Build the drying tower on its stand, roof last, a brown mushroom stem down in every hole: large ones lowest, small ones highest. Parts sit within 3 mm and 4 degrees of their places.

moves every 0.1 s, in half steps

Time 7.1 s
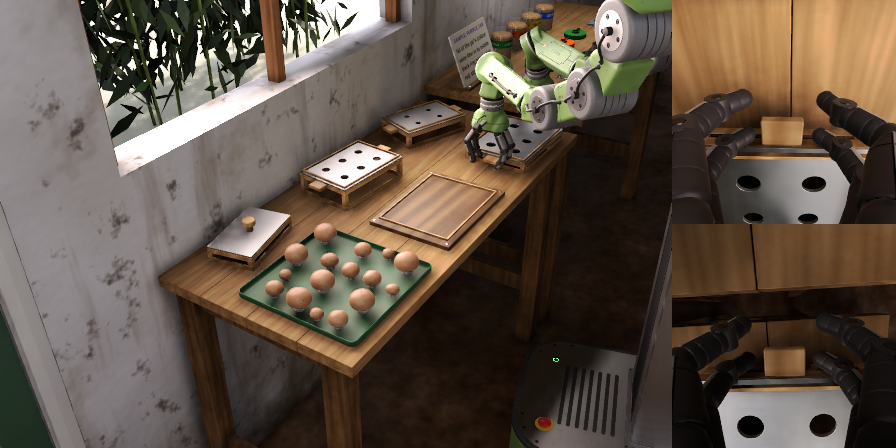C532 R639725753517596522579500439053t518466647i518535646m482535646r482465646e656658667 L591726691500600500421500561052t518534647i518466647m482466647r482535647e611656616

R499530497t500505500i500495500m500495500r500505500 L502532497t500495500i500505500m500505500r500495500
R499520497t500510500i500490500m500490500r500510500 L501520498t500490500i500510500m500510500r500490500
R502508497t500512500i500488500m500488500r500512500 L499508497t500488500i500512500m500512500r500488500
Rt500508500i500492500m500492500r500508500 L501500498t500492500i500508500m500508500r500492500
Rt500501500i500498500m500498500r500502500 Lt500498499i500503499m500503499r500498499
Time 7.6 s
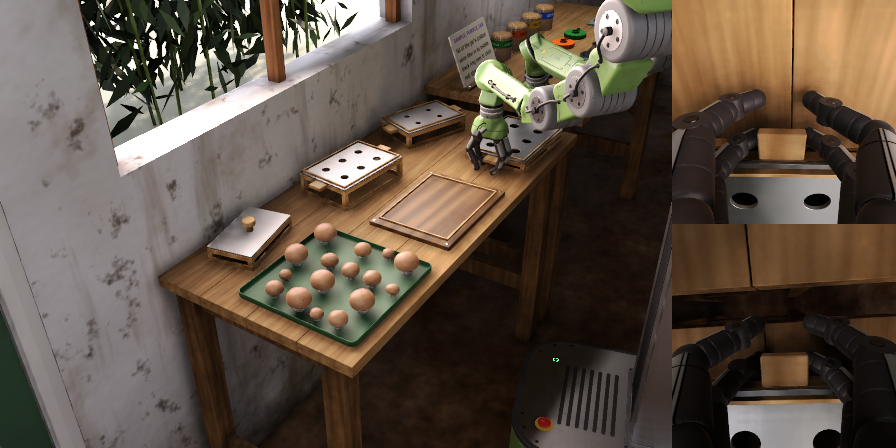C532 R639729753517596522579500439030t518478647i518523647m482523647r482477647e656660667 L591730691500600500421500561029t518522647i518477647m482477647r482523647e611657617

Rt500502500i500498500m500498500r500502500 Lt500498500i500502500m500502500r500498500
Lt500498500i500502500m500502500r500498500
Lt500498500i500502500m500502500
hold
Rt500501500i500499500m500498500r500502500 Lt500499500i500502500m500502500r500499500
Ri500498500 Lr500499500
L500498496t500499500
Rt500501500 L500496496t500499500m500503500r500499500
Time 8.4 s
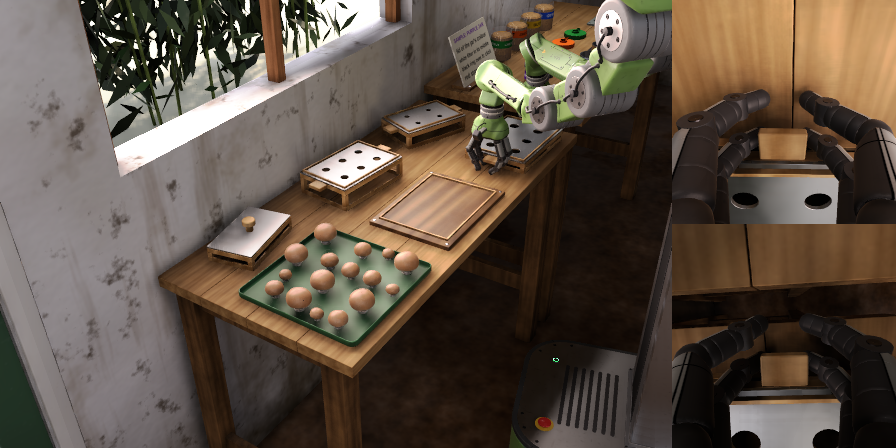C532 R639729753517596522579500439025t518480647i518521646m482521647r482479647e656660667 L591730691500600500421500561023t518520647i518480647m482479647r482521646e611657616

Lr500498500
hold
Ri500499500m500498500r500502500 Lm500502499
hold
R501484498m500497500r500503500 L501484498r500497500
R499458497 L501458498m500502499
R482446487m500497499r500503499 L482444487
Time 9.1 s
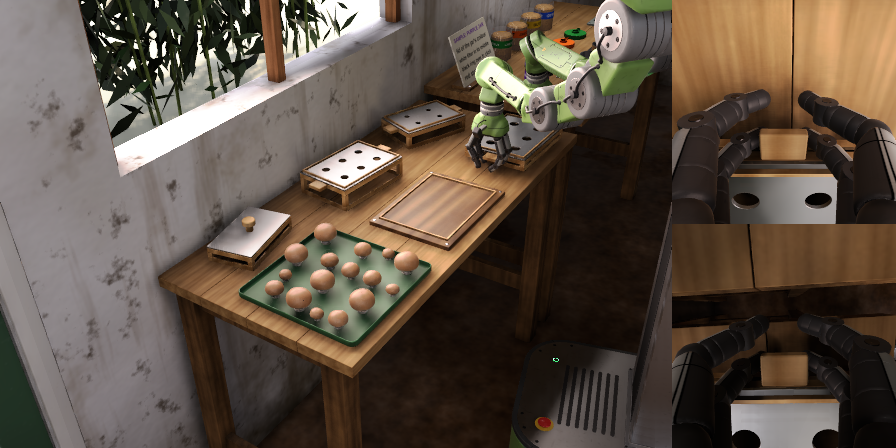C532 R639726753517596522579500439023t518481646i518519646m482521647r482479647e656659667 L591727691500600500421500561022t518519646i518481647m482480647r482521647e611657616

R454452468m500497499 L455454466m500503499r500497499
R429470451m500497499r500503499 L430472449r500497499
R414486441m500497499r500503499 L416488438
R411498435 L413496431500498500500r500497499
R414500430499498502500 L417500429
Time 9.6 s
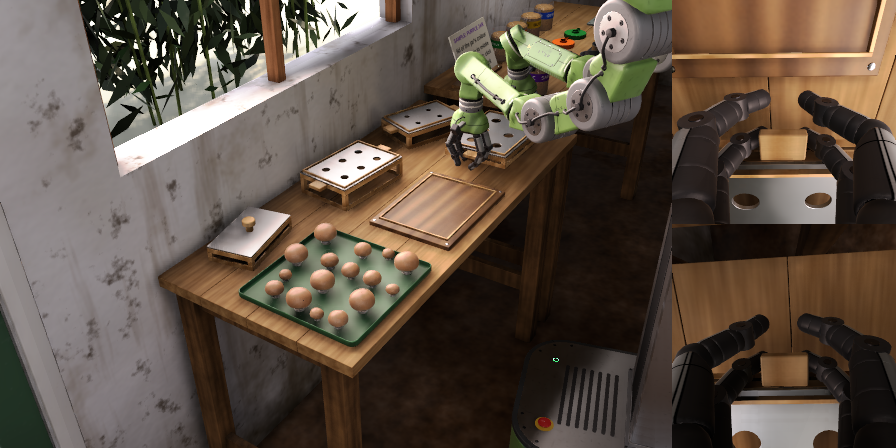C532 R621719741517596522579500439023t518481647i518519646m482520647r482480647e654657663 L573720678500600501421500561022t518519646i518481647m482480647r482520647e605659607

R419498426m500497499r500503499 L420500424m500504499
R421498422 L425498420
R425500420 L427496416r500497499
R428500415m500497499r500503499 L430500414498498499500
R431500412498498499500 L434500412r500496498
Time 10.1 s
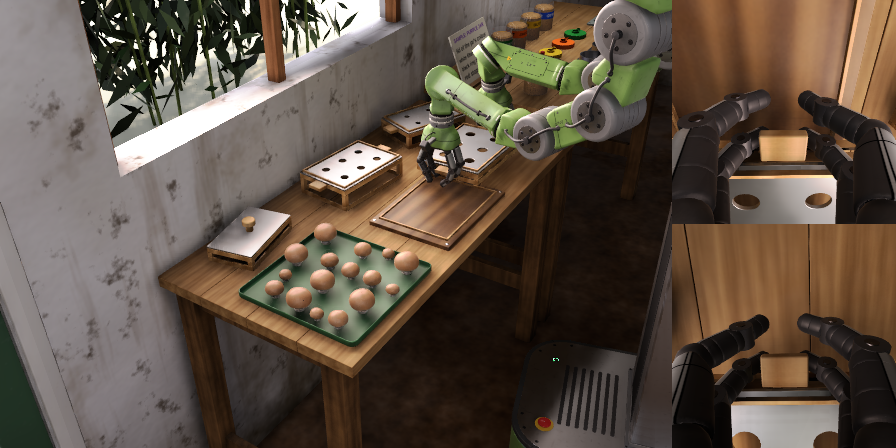C532 R602719723517596523580500439023t518481647i518519646m482520647r482480647e652658661 L555720660500600501420500561022t518519646i518481647m482480647r482520647e600663596

R433500409e481492496 L436498408499498502500e489504479
R437500406m500497499r500504499 L441500404
R444498403 L446500403
R449498402 L452500401
R453500400499498502500r500503499 L456498399m500503499r500498500
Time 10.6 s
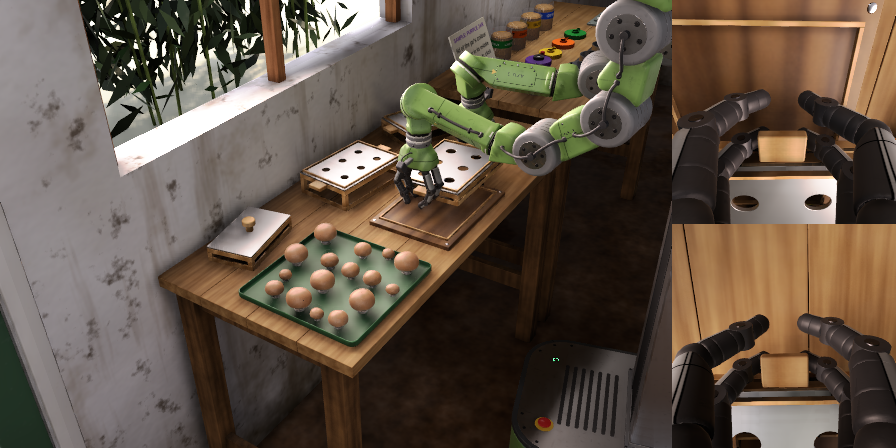C532 R585720699517596523580500440023t518481647i518519646m482519646r482481647e647657659 L539721636500600500420500560022t518519646i518481647m482481647r482518646e598665584

R458500403 L461498402500498500500
R466500412 L468498413
R474504431 L477502430r500498500
R483512450 L486512450m500503499
R491512469 L492514470
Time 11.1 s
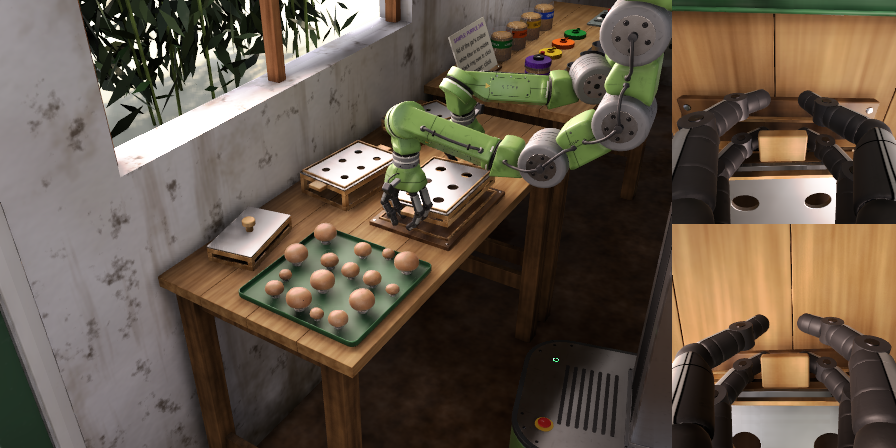C532 R576721677517596523581500441023t518481647i518519646m482519646r482481646e642658656 L530722613500600501419500559022t518519646i518481647m482481646r482519647e598666576

R497506486 L498506487r500498499
Rr500502499
Rm500498500
Lm500502499
R503498499
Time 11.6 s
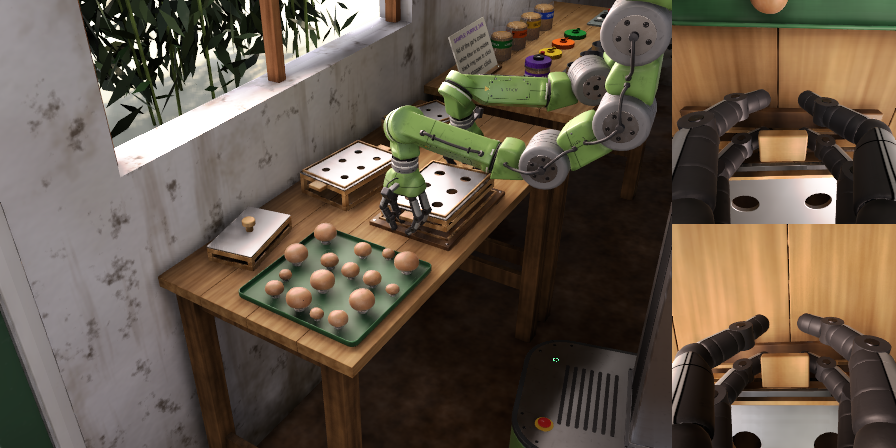C532 R575722675517596522581500441023t518481647i518519646m482519647r482481646e641658655 L529723611500600500419500559022t518519646i518481647m482481646r482519647e598666576

R503500499502500504500 L502500501502500504500
R503502502505500510500 L501502503507500509500m500502500
R503502502508500510500 L501504503508500510500
R502500501508500507500r500501500 L502508501508500507500
R501502498505500503500 L502510501505500503500
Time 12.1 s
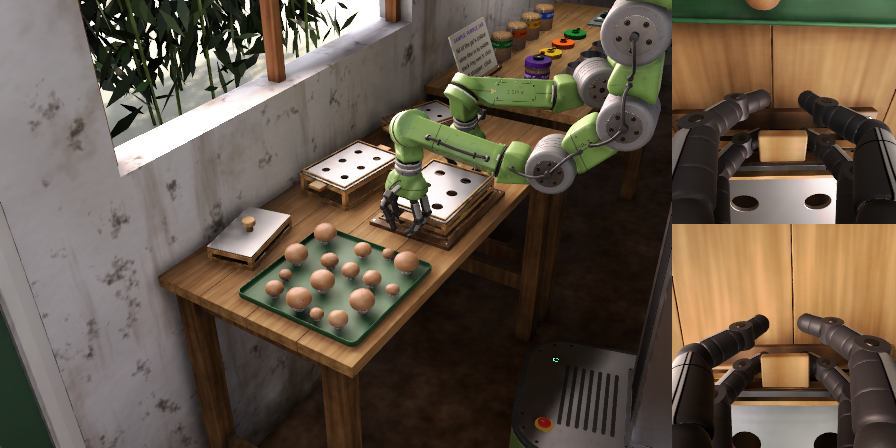C532 R575723675512596527580507441023t518481647i518519646m482519647r482481646e645660655 L528725611495600505419493559022t518519646i518481647m482481647r482519646e601668574

R501506498 L502510501m500502499
R501504498m500499499 L501506498
R502502497 L502502497
R502504497498500499500 L502500497m500501500
R504510498496500500500t500499500i500502500m500501500r500500499 L503502499497500498500t500502500i500499500m500500499r500500499
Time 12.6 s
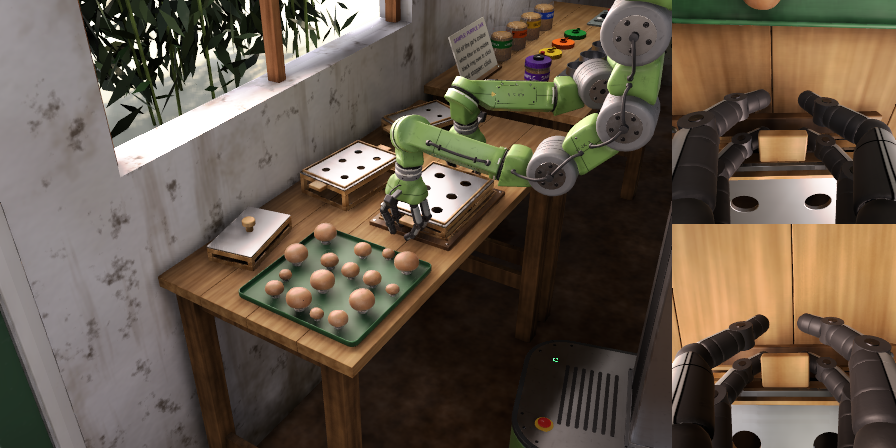C532 R575725675512595528580507441023t518481647i518519646m482519646r482481647e645660655 L528727611495600506419492559022t518519646i518481647m482481646r482519646e601669574

R502512501496500500500t500493500i500507500m500507500r500494500 Lt500507500i500493500m500493500r500506500
R501508503t500488500i500513500m500514500r500486500 L502502501496500500500t500512500i500488500m500486500r500514500
R502504501498500499500t500486500i500514500m500516500r500484500 L502502501t500514500i500486500m500483500r500516500
Rm500517500r500489500 L502502501m500489500r500511500
Rm500516501 Li500494500m500491500
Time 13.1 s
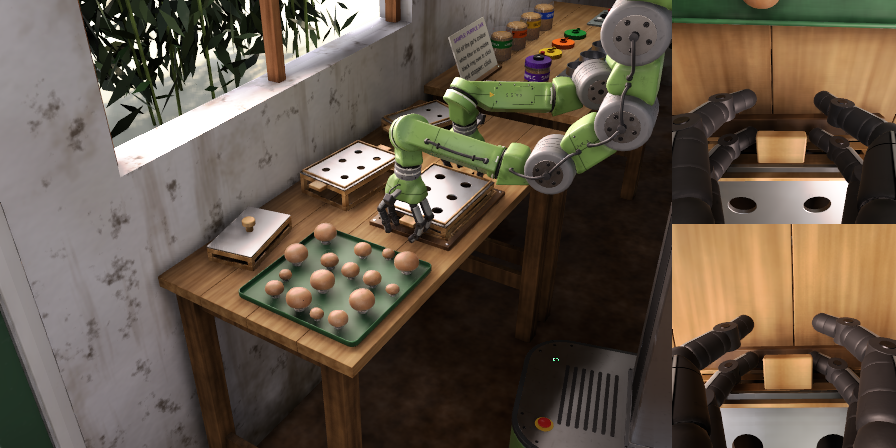C532 R575726675512596525580505441048t518468647i518532647m482528645r482468646e644661655 L528727611495600503419494559047t518532647i518469647m482470646r482532646e600669575

Rm500514501 Lm500493501
hold
Rm500509501 Lm500494501
hold
R505500499m500507502 L502498497499502497500m500494501
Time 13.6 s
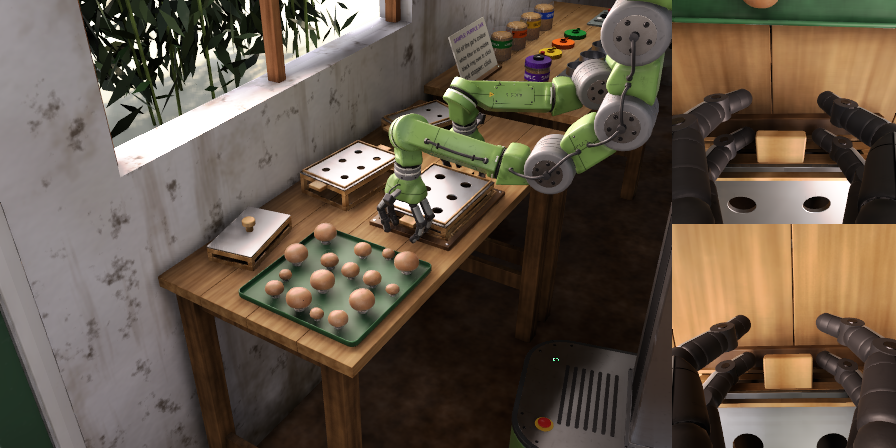C532 R575726675512596525580505441054t518465647i518535646m482538645r482465646e644661655 L528727612496600503419495559054t518535647i518465647m482465646r482534646e600669575

R506494494499498497500t500501500i500499500m500506502r500501500 L503492495498502496500t500499500i500501500m500496501r500499500
R506492494499498495500t500507500i500493500m500494501r500506500 L502490497t500493500i500507500m500506501r500494500
R504494498499500497500t500512500i500488500m500489500r500512500 Lt500488500i500512500m500512500r500488500
Rt500512500i500488500m500488499r500512500 Lt500488500i500512500m500512500
Rt500507500i500490500m500488500r500511500 Lt500493500i500507500m500513500r500490500
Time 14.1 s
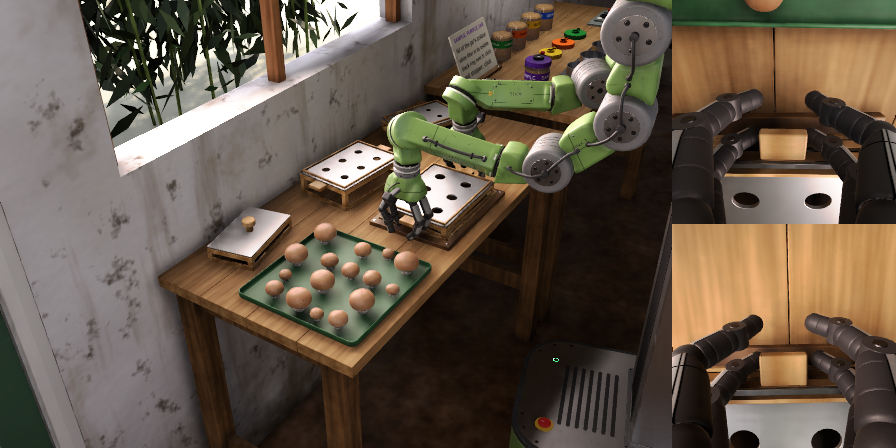C532 R575725674514596524581503441034t518475647i518525647m482532647r482474646e644660655 L529726611497600502420497559034t518525647i518475647m482471647r482525646e599668575

Rt500505500i500495500m500488500r500505500 Lt500495500i500505500m500505500r500496500
Rt500501500i500499500m500499500r500501500 Li500504500m500506500r500496500
L501500498501500498500t500499500i500502500m500501500r500499500
Rt500502500i500498500m500502500r500503500 Lm500501500
Lt500499499i500502499m500502499r500498499
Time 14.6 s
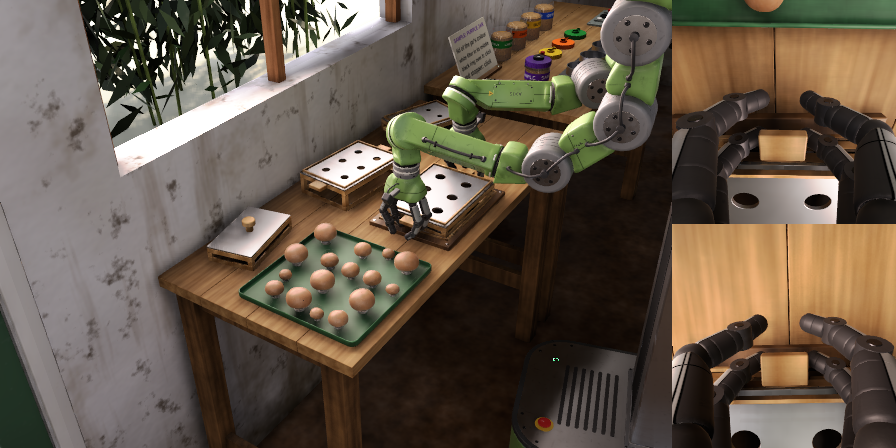C532 R575725674514596524581503441025t518480647i518521647m482527647r482479647e644660655 L529727611498600503420497559024t518520647i518480647m482478647r482521646e599668575

hold
Rm500499499r500502499 Lt500498500r500498500
Rt500499500i500501500m500497500r500501500
Ri500501500m500493500
Rr500501500 Lt500501500i500499501m500502500r500499500
hold
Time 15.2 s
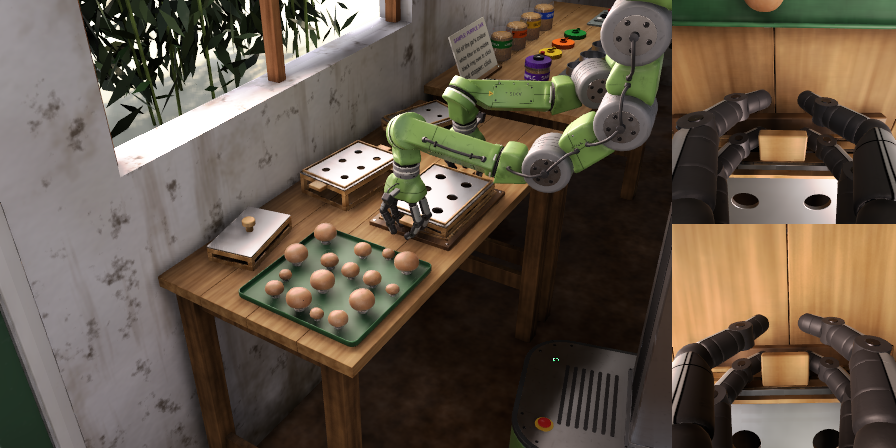C532 R575725674514596524581503441024t518480647i518520647m482522647r482480647e644660655 L529727611498600503420497559021t518518646i518481646m482479647r482520647e599668575

R501494498 L503492499m500503500
R500486500i500499500 L503484499
R500484500498500499500m500497499r500502499 L502484501498500499500m500503500r500498500
R501490503496498495500 L502488501496498495500m500504500
R501494503496498495500m500496499
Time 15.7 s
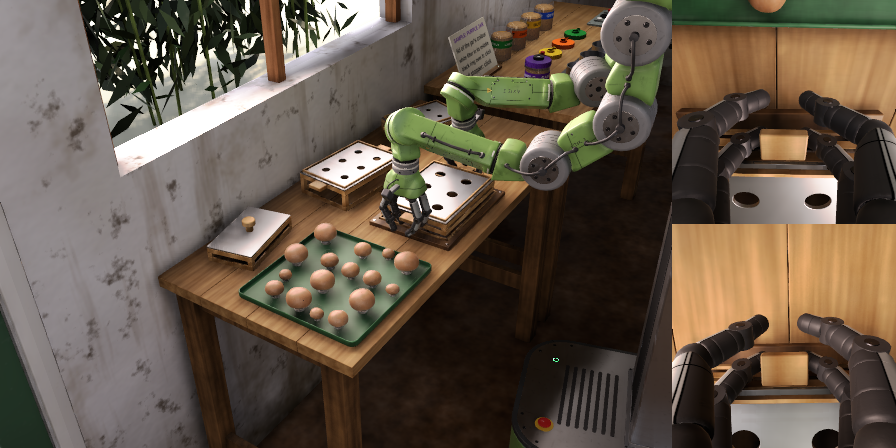C532 R575723675516596523581500442023t518480647i518519647m482521647r482480647e643659655 L529724611500600501419499559023t518520646i518480647m482480648r482521647e598667576

R499496502 Lm500504499r500497499
Rr500503499
L503496499m500504498r500496499
Rm500496499
R503498499502500501500 L503498499r500496499
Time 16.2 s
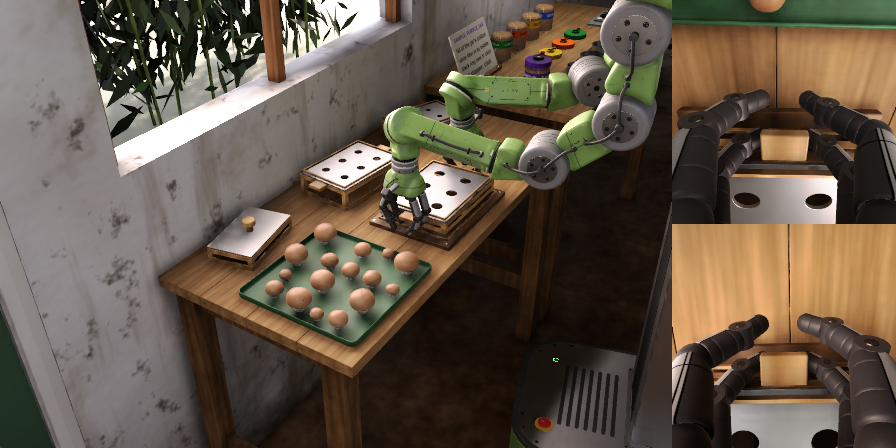C532 R575723675516596522581500442023t518480647i518519647m482520647r482480647e642659655 L529724611500600501419500559023t518520646i518480647m482481647r482521647e598667576

R501498498503500502500 L504502498502500501500r500495499
R501500498503500502500r500504499 L504506498503500502500
R501504498 L501508498
R502504497502500501500 L501504498
R503502495 L503502495r500496499
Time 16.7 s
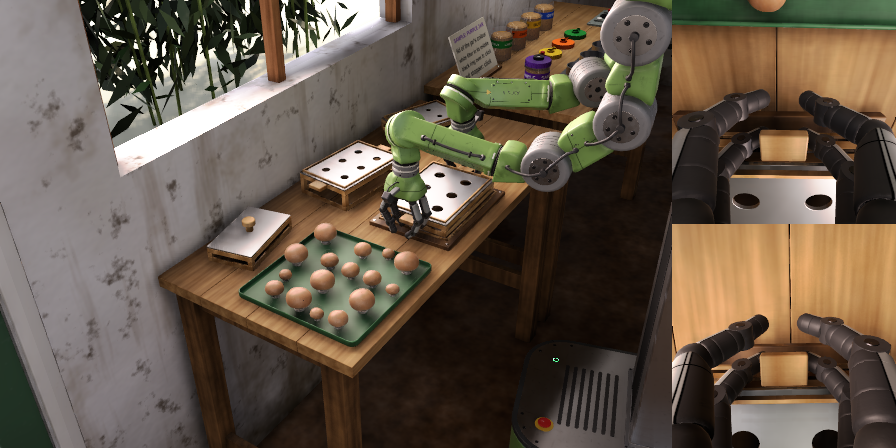C532 R575724675515596525581502442023t518480647i518519647m482519647r482480647e642659655 L529726611499600502419498559023t518520646i518480647m482481647r482519647e599667575

R502504497497500501500r500504499 Lr500496498
R503510499496500500500t500499500i500502500m500498499r500502499 L501502498496500500500t500501501i500499500m500501499r500498499
R502512501496500500500t500494500i500507500m500505499r500496499 L502504501t500507501i500493500m500495499r500505499
R501508503t500488500i500513500m500512499r500488499 L501504503497500498500t500512500i500488500m500487499r500513499
R501502503498500499500t500486500i500514500m500517500r500484500 Lt500514500i500486500m500482499r500518499
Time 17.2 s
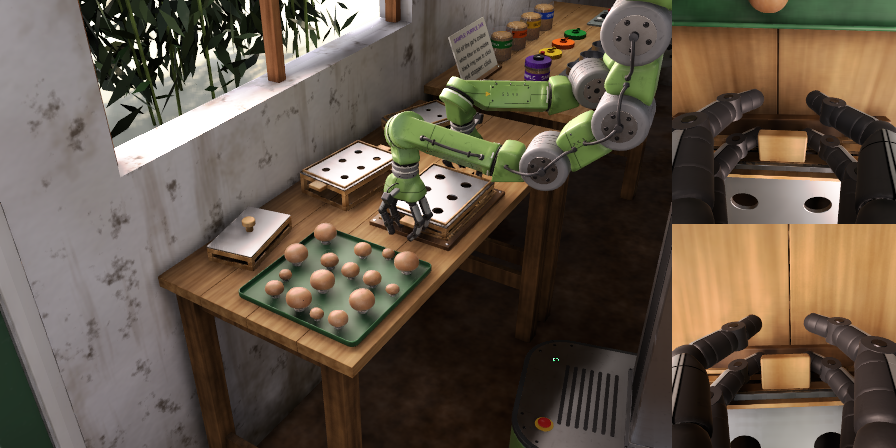C532 R575726675516596522581500442039t518472647i518527647m482526646r482475646e642660655 L529727611500600499419500559039t518528647i518473647m482474646r482525646e598667576

Rm500512501 Lm500486500r500514500
R503500499r500493501 Lm500494501r500507501
Rt500499500r500496501
Rm500502500
hold
Rm500502500
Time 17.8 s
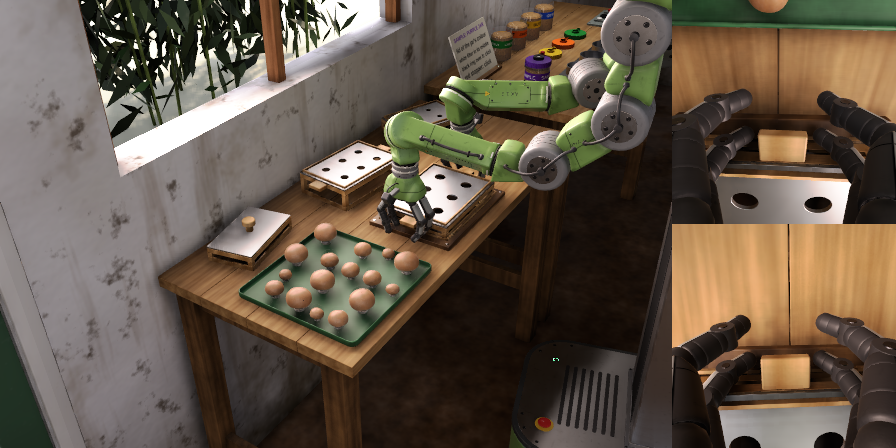C532 R575726675516596522581500442054t518465647i518535647m482534647r482466646e642660655 L529727611500600499419501559054t518535647i518465647m482465647r482536647e598667576

Rm500501500
hold
L502500501
Rr500498501
hold
Rr500497501 L502498501
hold
R501500498500500500500 L502498501501500503500
R502494497503500502500 L501494498504500505500
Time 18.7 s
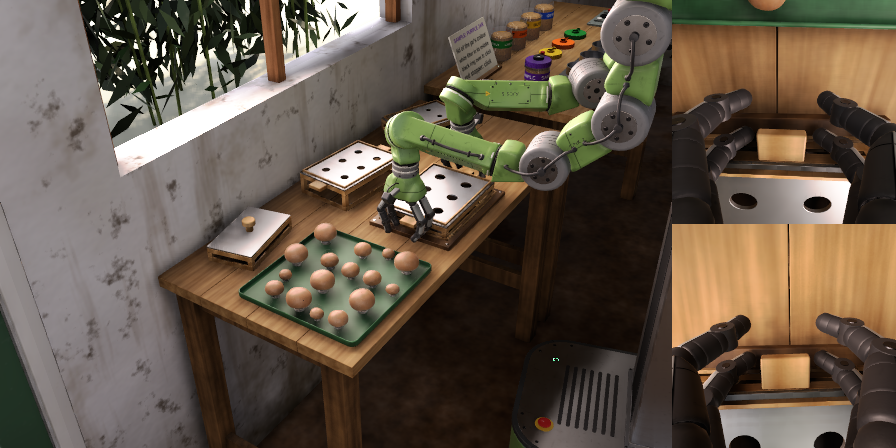C532 R575726675516596522581500442054t518465647i518535647m482535647r482465647e642660655 L529727611500600500419500559054t518535647i518465647m482465647r482536647e598667576

R502490497504500505500 L502494497506500506500
R501490498504500505500r500499500
Rr500501499 L503496499
Rr500502499
Rt500504500i500496500m500496500r500504499 Lt500496500i500504500m500504500r500496500
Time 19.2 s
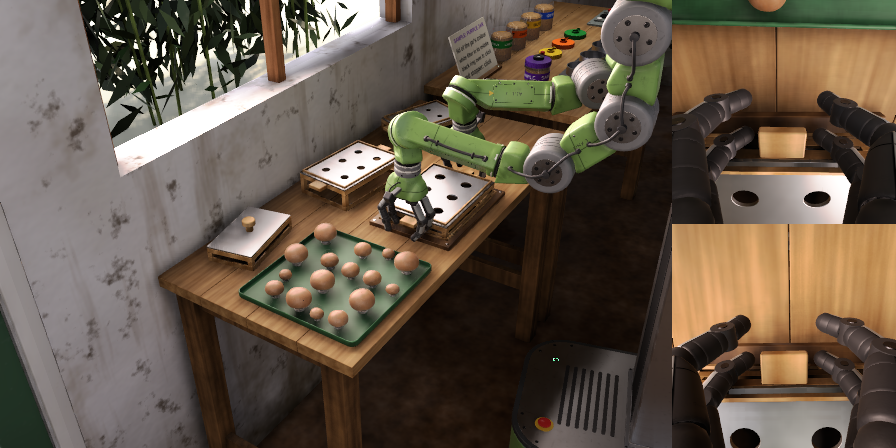C532 R575725674513596524581503442054t518465647i518535647m482535647r482464647e644660655 L529726611497600502419496559054t518535647i518465647m482465647r482536647e600668575

Rt500510500i500491500m500491500r500509500 Lt500490500i500510500m500510500r500491500
Rt500512500i500488500m500488500r500512500 Lt500487500i500512500m500512500r500488500
Rt500512500i500488500m500488500r500512500 Lt500488500i500512500m500512500r500488500
Rt500505500i500495500m500495500r500506500 Lt500494500i500506500m500505500r500495500
Rt500504500i500495500m500495500r500505500 Lt500497500i500505500r500495500
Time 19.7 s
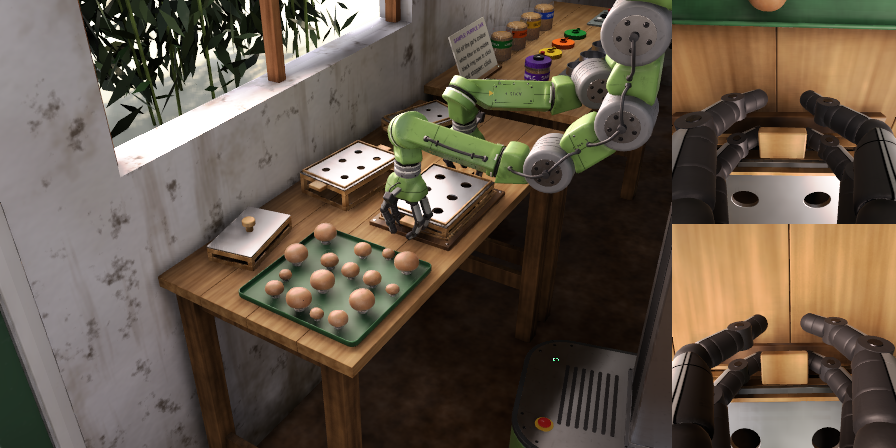C532 R575725674514596524581503442025t518480647i518521647m482523647r482478647e644660655 L529726611497600502419496559024t518520647i518480647m482477647r482522647e600668575

Rt500501500i500499500m500498500r500501500 Lt500499499i500501499m500502499r500499499
hold
Rm500499499 Li500501500m500504500r500497500
Lm500505500
Lm500505500r500496501
Lm500505499r500496500
Lm500505499
Lr500496499
Lm500505499r500495499
R503496499 L501496498
R503490499 L501490498
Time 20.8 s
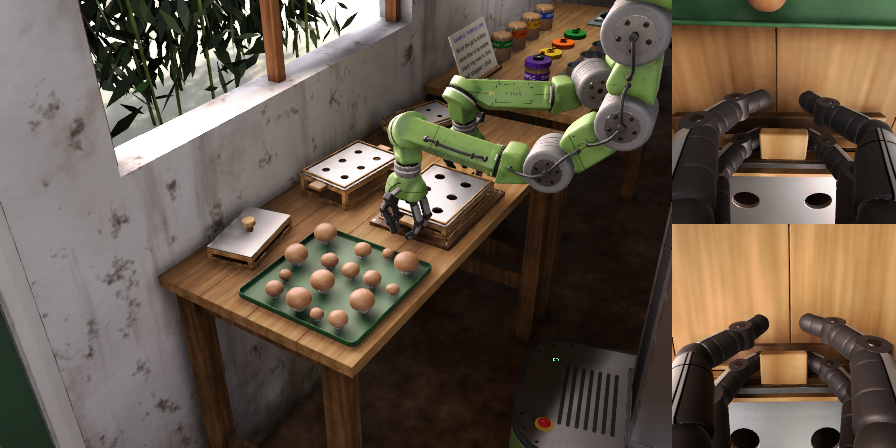C532 R575725674514596524581503442025t518480647i518521647m482522646r482477647e644660655 L529726611497600502419497559023t518520646i518481647m482480647r482520647e600668575

R500484500498500499500 L502484501m500505498r500495498
R501486503498500496500m500499500 L501484503498500496500
R501492503496500495500 L500490504497500493500
L501494503498500496500
Lm500503499r500498499
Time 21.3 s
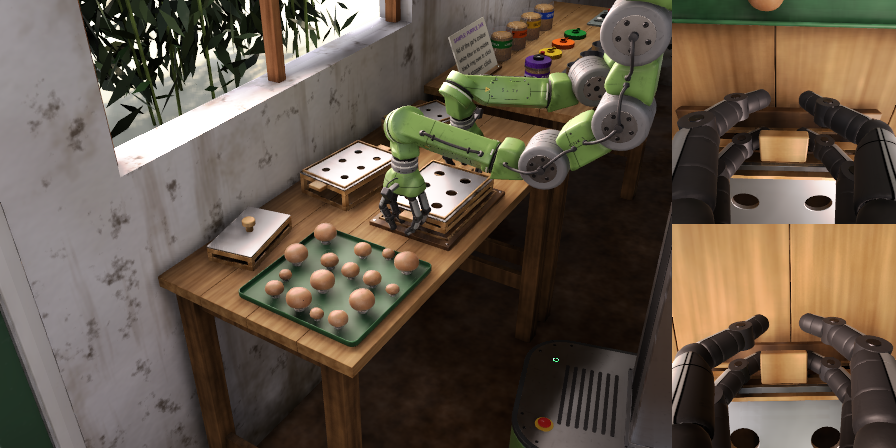C532 R575723675516596522581500442025t518480647i518521647m482523647r482477647e642659655 L529724611500600500419500559023t518520646i518481647m482482646r482518646e598667576

hold
hold
R503496499503500499500 L503504499503500499500m500502499
R503496499505500499500 L503512499505500499500
R501498498505500499500 L501514498505500499500m500502500r500499500
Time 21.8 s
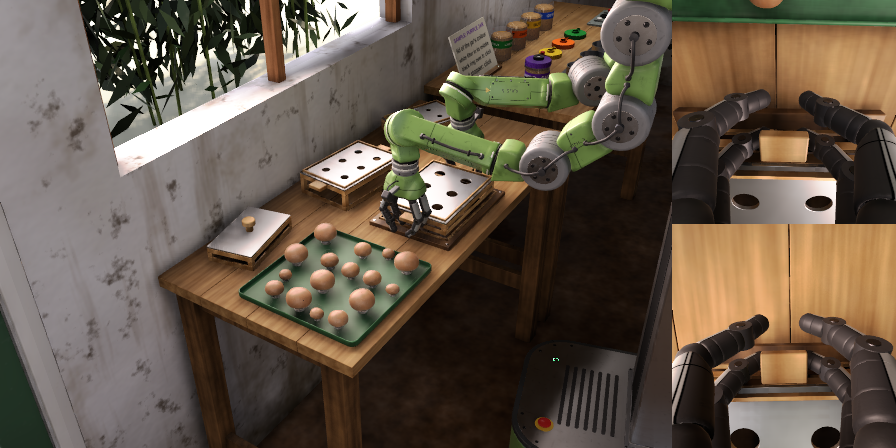C532 R575722675517595525581501442025t518480647i518521647m482523647r482477647e642659655 L529726611500600502419499559023t518520646i518481647m482482646r482518646e598667576

R501502498504500500500 L501510498504500500500m500501500
R502504497 L502504497
R503502495500500500500 L503500495500500500500
R504506498496500500500 L504500498498500499500r500499499
R502512501494500499500 L502502501496500500500t500503501i500497500m500498500r500502500
